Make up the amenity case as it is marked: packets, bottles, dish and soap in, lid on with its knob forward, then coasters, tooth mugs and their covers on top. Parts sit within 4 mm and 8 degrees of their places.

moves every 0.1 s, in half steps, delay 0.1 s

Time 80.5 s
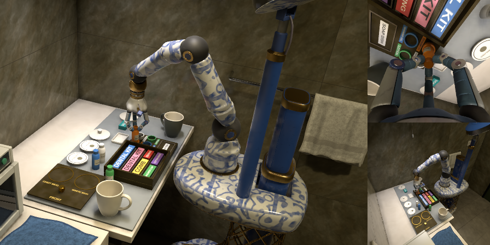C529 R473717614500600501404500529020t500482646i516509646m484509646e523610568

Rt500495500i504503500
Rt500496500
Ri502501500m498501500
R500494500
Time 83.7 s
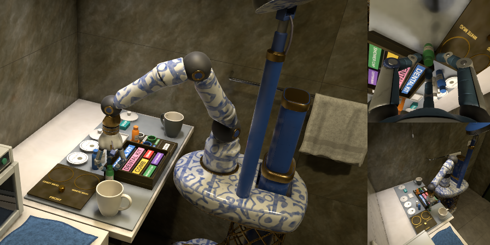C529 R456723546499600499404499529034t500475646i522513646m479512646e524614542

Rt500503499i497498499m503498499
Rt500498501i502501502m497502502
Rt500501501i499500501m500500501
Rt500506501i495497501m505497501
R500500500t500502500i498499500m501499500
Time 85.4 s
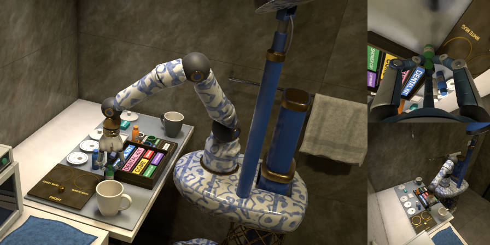C529 R456724546499600499404499529016t500483646i514508645m486508645e523615542

R500424500
R500408502
R505402512
R512408529
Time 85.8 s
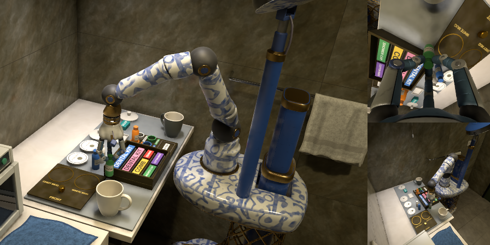C529 R456709546498600499404499529016t500483646i514508645m486508645e530610546

R524430556
R533456578500500498500
R538480591
R540496593
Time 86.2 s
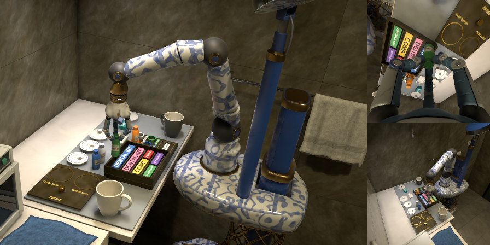C529 R461694557498600499404499529016t500483646i514508645m486508645e539604555

R542504593
R544506595
R542506595502500498500
R540506595
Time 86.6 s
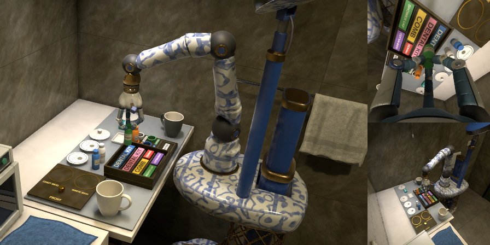C529 R470694578499600499404499529016t500483646i514508645m486508645e545601565

R540508595
R542508595
R542506595
R542508595e492502503
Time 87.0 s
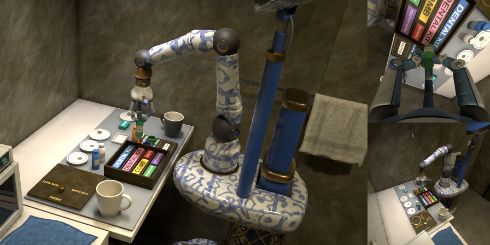C529 R479696598499600499404499529016t500483646i514508645m486508645e549601571

R540516593e476504496
R537526587502500498500e462508498
R530546568
R519560545
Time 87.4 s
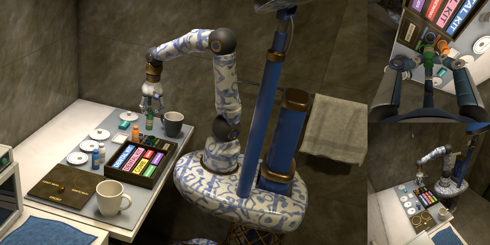C529 R488699618500600500404500529016t500483646i514508645m486508645e545601571

R509548521
R502528506
R500514500
R500508500
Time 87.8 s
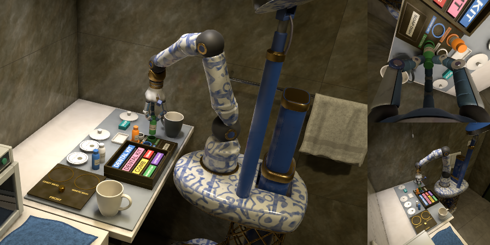C529 R491709624500600500404500529016t500483646i514508645m486508645e535604571

R500504500
R500502500
Ri492495496m508496496
hold
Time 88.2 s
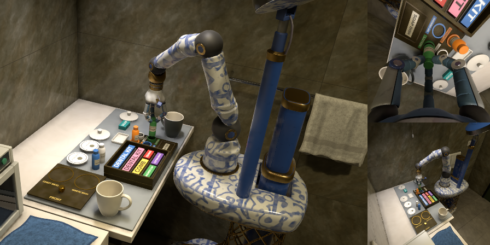C529 R491711624500600500404500529016t500483646i514508645m486508645e535604571

hold
R500502500
R500506500
R500510500
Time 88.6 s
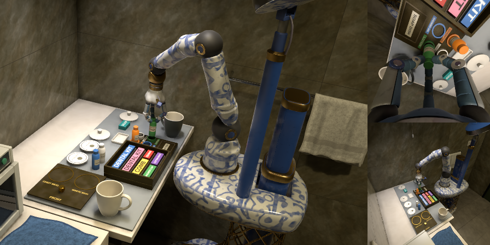C529 R491711624500600500404500529016t500483646i514508645m486508645e534604571

R500510502
R500510502
R498510500
R500512500
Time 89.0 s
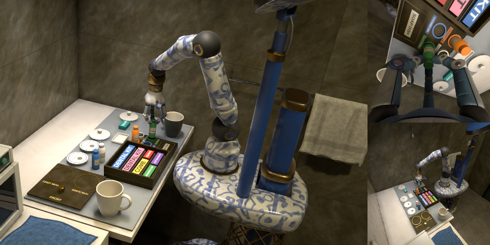C529 R491713625500600500404500529016t500483646i514508645m486508645e532605571

R500512500
R500510500
R500510500
R500510500
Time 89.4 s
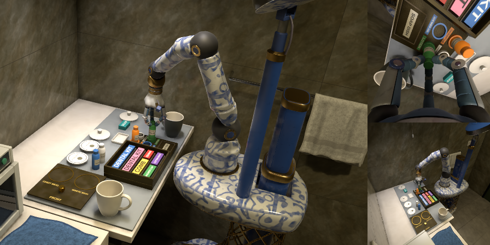C529 R491716625500600500404500529016t500483646i514508645m486508645e531606571

R500510500
hold
hold
Ri493495496
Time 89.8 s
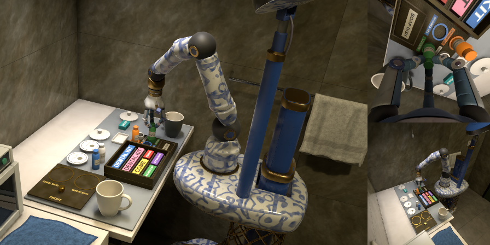C529 R491718624500600500404500529016t500483646i514508645m486508645e529606572

Rt500503499i496498498m504498498
R500500500t500499500i500501500m499500500
Ri501501500
Rt500498500i501501500m499501500
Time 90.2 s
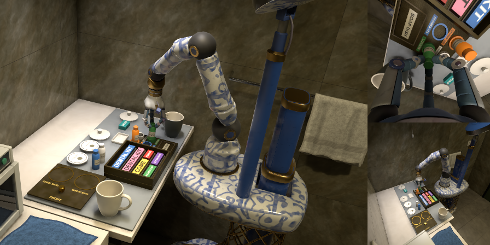C529 R491718624500600500404500529018t500482646i514508646m486508645e529606572

Rt500498500i502501500m498501500
Rt500497500i503501500m497502500
Ri503502500m497502500
Rt500497500i503502500m497502500
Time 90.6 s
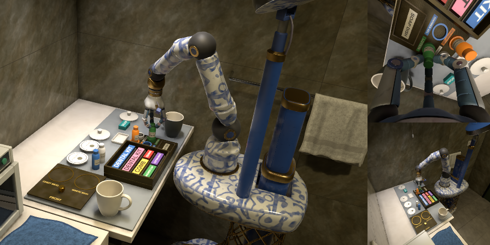C529 R491718624500600500404500529023t500480646i517510646m484509646e529606572

Ri503502501m497502501
Ri502501501
R500488500t500499501
R500472500t500498500i502501500m498501500
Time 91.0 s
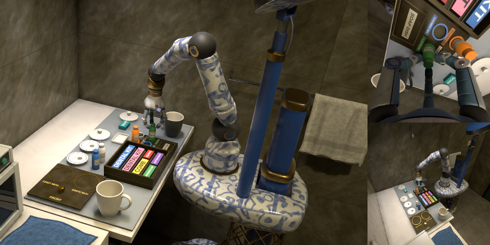C529 R491718624500600500404500529030t500477646i520512646m480511646e529606572

R487458487t500496500i503502500m497502500
R464452468t500497500m497502500
R441466450e498502474
R426486437e474512466
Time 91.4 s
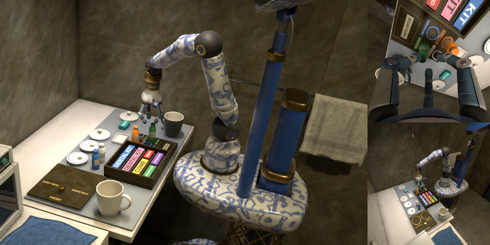C529 R486709620500600501404500529037t500473646i523513646m477513646e534604570

R416500428
R415504426
R417504426
R416504428
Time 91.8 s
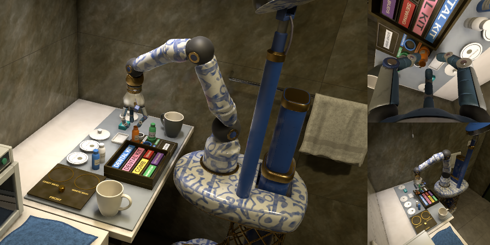C529 R468708605501600501404500529038t500473646i523514647m477514646e527608563

R416504428498500502500
R416504428
R422512433e456536467
R432526441e456540469
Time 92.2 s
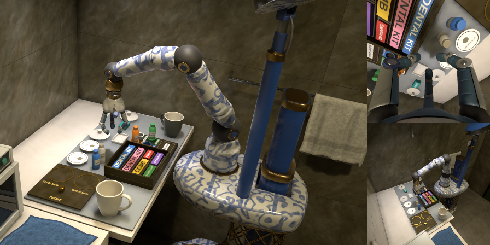C529 R450709589501600500404501529038t500473646i523514647m477514646e517614556

R452532461e467530480
R479528483e483516491
R496520498
R502512502
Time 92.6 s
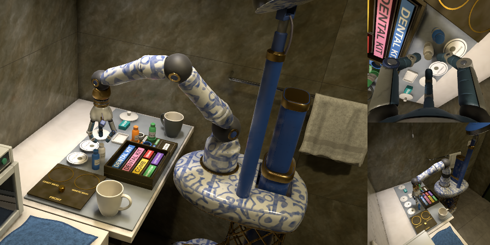C529 R441715582500600500404500529038t500473646i523514647m477514646e510621551

R500506502500500502500
R500502500
R500502500
hold
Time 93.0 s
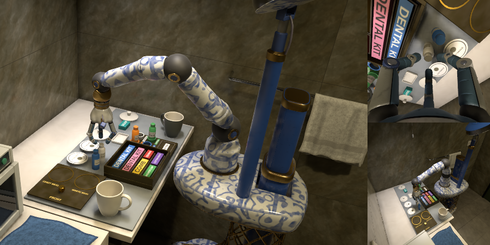C529 R441717582499600500404500529038t500473646i523514647m477514646e509621551

hold
R502500502
R502512502
R502526502t500502500i499499500m502499500
R500530500t500503499i496497499m504498499
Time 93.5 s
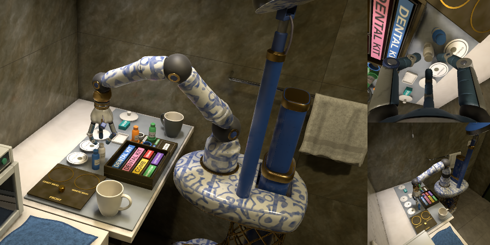C529 R442718583499600500404499529038t500473646i523514647m477514646e509622552

R502526500t500501500i499499500m501499500
R502516500t500502500i497498499m503498499
Rt500500501i501500501m499500501
hold
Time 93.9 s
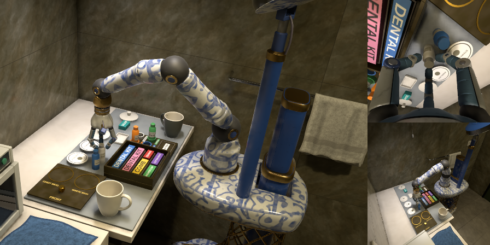C529 R442723582500600500404500529033t500475646i521512646m479512646e507623551

Rt500502500i499499500m501499500
Rt500508500i493496500m507496500
Rt500502499i498499499m502499499
Rt500504498i493497497m506497497
Rt500504500i497498500m503498500
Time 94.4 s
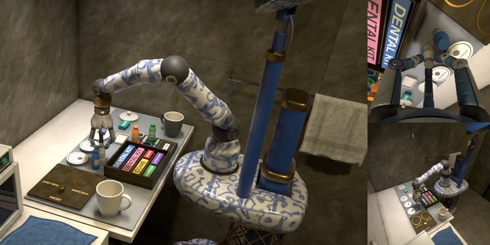C529 R442723582499600500404500529024t500480646i518510647m482510647e507623551

Rt500503501m502499501
Rt500502501i501501501m499501501
Rt500500499i498499499m502499499
Rt500504498i494497497m506497497
Rt500507496i490494495m510494495
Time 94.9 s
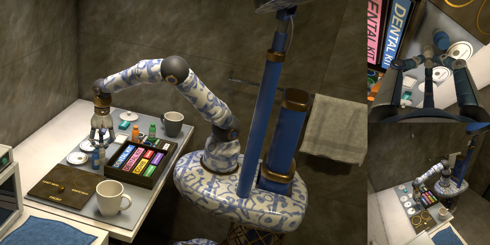C529 R442723582499600500404499529020t500483646i515509646m484509646e507623551

hold
Rm508495496
hold
hold
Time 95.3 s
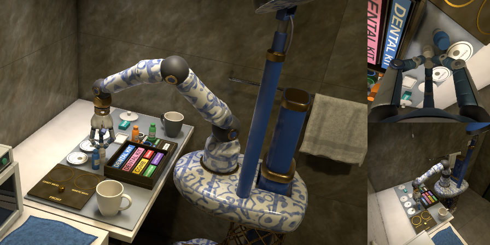C529 R442723582499600500404500529016t500484645i514508646m486508645e507623551

R500476502
R502450504
R513430517
R526420534
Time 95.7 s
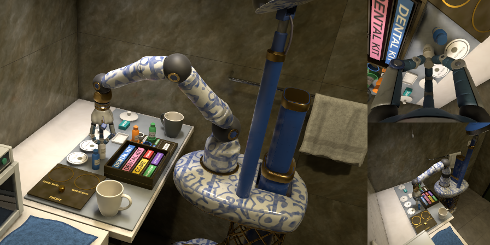C529 R442716583499600500404499529016t500484645i514508646m486508645e509621552

R539424551e543464521
R548436563500500500500e541468525
R554446570e540468529
R555450574
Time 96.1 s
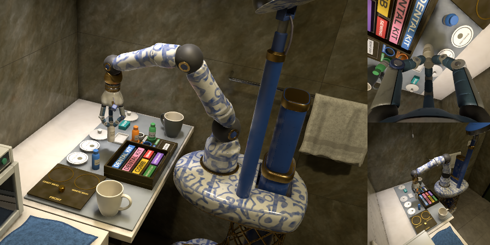C529 R451701595498600500404499529016t500484645i514508646m486508645e518614557

R555450574502500498500
R555450574
R557452576
R557458576502500500500
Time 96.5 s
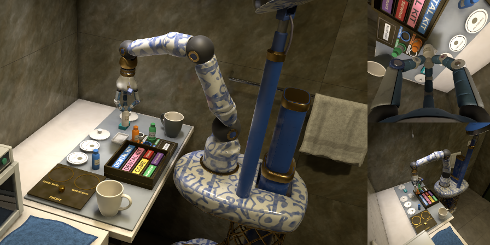C529 R463690611499600500404499529016t500484645i514508646m486508645e527608564

R557476576
R555502574
R539544553e485506509
R520580525
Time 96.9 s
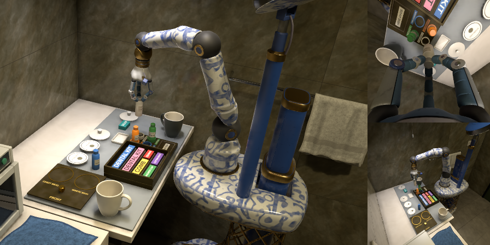C529 R476688627498600501404498529016t500484645i514508646m486508645e533605570

R507592508
R502584502
R500560500502500500500
R500534500
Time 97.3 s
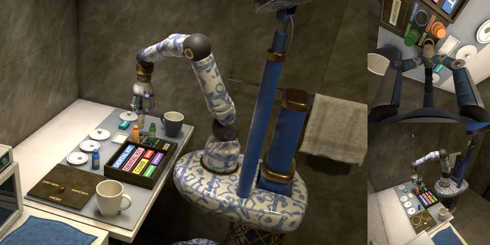C529 R477707629499600501404499529016t500484645i514508646m486508645e525608571

R500514500
R500506500
R500504500
Rt500507497i493495496m507495496
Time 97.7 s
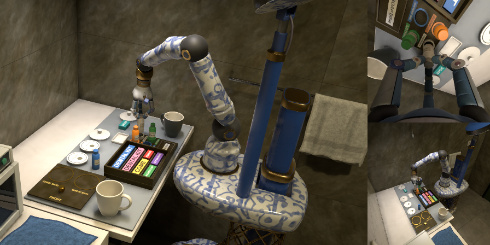C529 R477710629499600502404498529016t500484645i514508646m486508645e523610571

hold
hold
R500502498
R500506498
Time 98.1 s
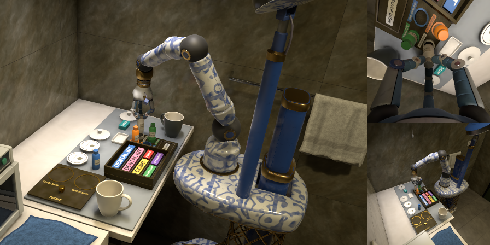C529 R477710629499600502404498529016t500484645i514508646m486508645e523610571

R498510498
R498510498
R500510498
R502510498
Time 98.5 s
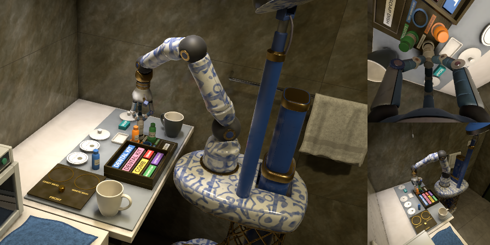C529 R477712628499600502404498529016t500484645i514508645m486508645e522610571

R500512500
R500510500
R500510500
R500510500
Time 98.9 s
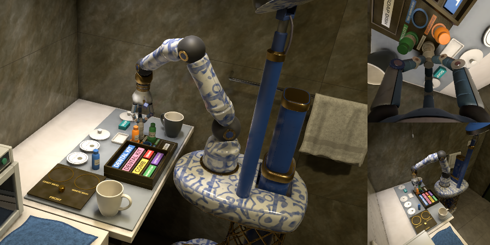C529 R477715628499600502404498529016t500484645i514508645m486508645e520611572

R500512500
R500510500
R500506500
hold
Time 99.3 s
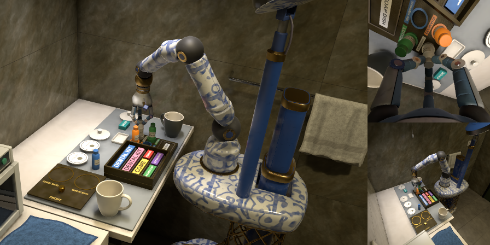C529 R477717628499600502404498529016t500484645i514508645m486508645e519612572

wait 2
Rt500504498i496497498m504497498
Rt500501500i499500500m501500500
Rt500499500i501500500m499500500
Rt500498500i501501500m499501500
Rt500498500i502501500m498501500
Rt500497500i502501500m498501500
Ri503501500m497501500
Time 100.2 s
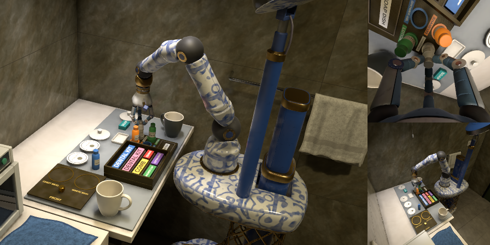C529 R477717628499600502404498529021t500481646i516509646m484509646e519612572

Rt500498500i503502500m498501500
Rt500498500i503502500m498501500
Rt500498501m498502501
R500492500t500498501
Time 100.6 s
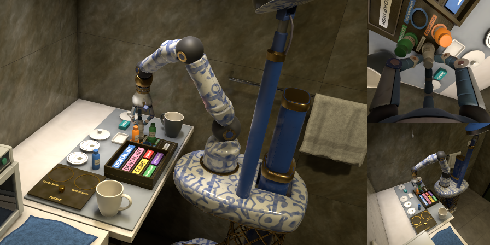C529 R477717628499600502404498529028t500478646i519511646m481511646e519612572

R500478500i501501501
R495464492t500499500
R482454473m499500500e517490479
R467460452t500496500i503502500m497502500
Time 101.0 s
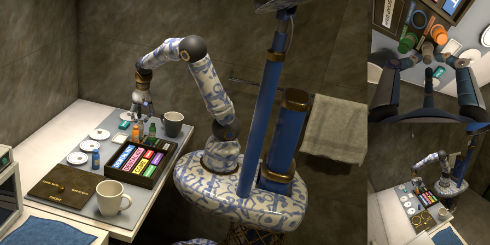C529 R476712627499600502404498529031t500477647i521512647m480512647e521610571

R454480431
R445496418
R441502414498500500500
R441504414
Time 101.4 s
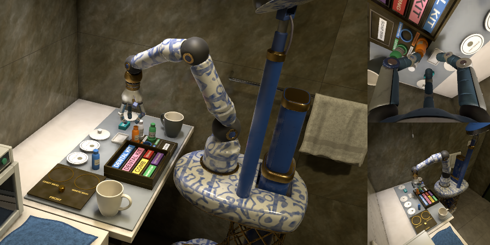C529 R466708611499600502404499529038t500473647i523513647m477513647e523610565

R443504414498500500500e480518463
R443502414e478520461
R442502412e478522463
R443504414e478522467
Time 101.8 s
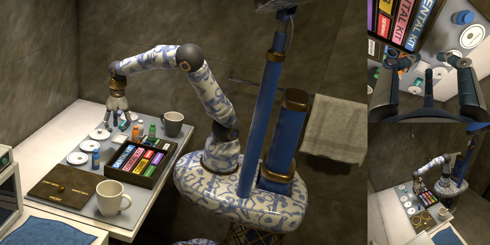C529 R453709593500600501404499529038t500473647i523514647m477514647e519613557

R443504414498500502500e476526468
R447510420e474528470
R454526433498500500500e472530474
R469534454e475526480
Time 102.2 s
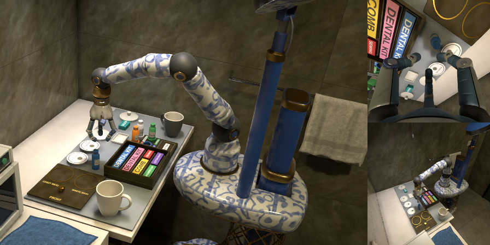C529 R441711575499600500404499529038t500473647i523514647m477514647e514619549

R485528479498500502500e487516489
R496518496
R502512502
R500506502
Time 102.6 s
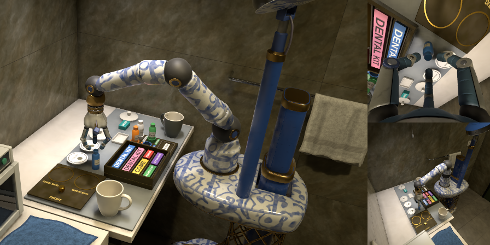C529 R438716570499600500404499529038t500473647i523514647m477514647e510623546

R500502500
hold
hold
hold
R502514502
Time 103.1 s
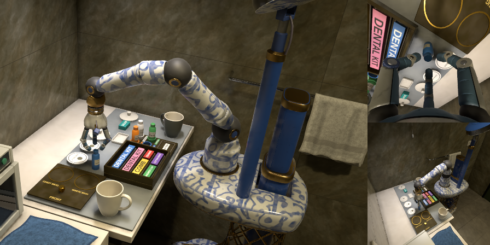C529 R438717570499600500404499529038t500473647i523514647m477514647e509623546

R504528502t500501500i499500500m501499500
R502532500t500504499i495497498m505497498
R500526500t500502500i498499500m501499500
R502516500t500503499i496498499m504498499
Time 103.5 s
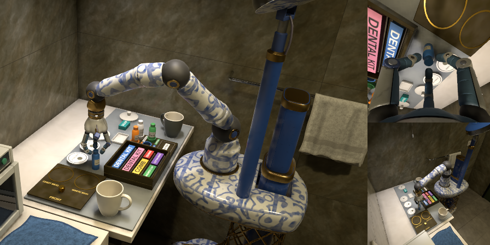C529 R438722570499600500404499529033t500475646i521512646m479512646e508625546

Rt500500501i501500501m499501501
Rt500499500
Rt500502501i499499501m501499501
Rt500508500i493496500m507496500
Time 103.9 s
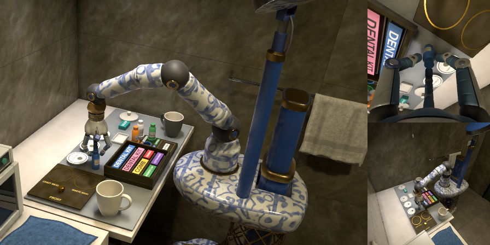C529 R438724571499600500404499529033t500475647i521512647m479512647e507625546

Rt500502499i498499499m502498499
Rt500505498i493496497m507496497
Rt500505500i496498500m504498500
Rt500503501i497499501m503498501
